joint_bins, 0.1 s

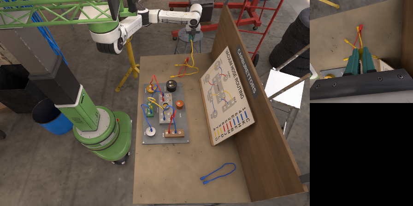R joints -74 78 89 87 107 92 -102, 810 378 259, -1 9 -100, 100 -2 -1, 12. Torso joints 562. Base. Camera 591 -746 1125, -5 55 -84, 100 0 -7

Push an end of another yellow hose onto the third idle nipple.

129 131 120 125 114 135 133 1 128 128 128 128
